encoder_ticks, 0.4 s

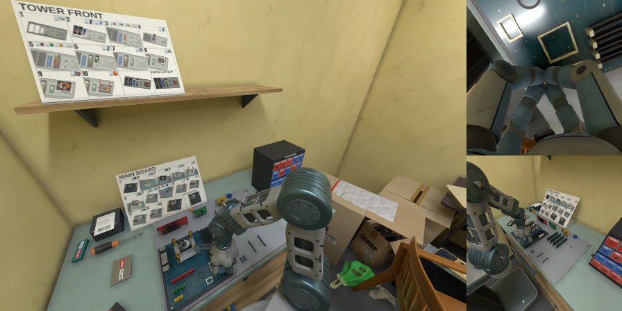R joints 74 -107 5 138 0 38 103, 325 -19 45, 0 0 -100, 34 -94 0, 6, tips 0 -12 157, 13 0 157, 0 13 157, -12 0 157. Torso joints 591. Base. Camera 18 118 740, 76 -44 -48, -50 -87 0
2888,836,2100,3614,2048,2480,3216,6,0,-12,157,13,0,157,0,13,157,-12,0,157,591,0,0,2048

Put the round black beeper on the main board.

2888,836,2100,3613,2048,2479,3215,17,0,-16,157,17,0,157,0,18,157,-17,0,157,591,0,0,2048
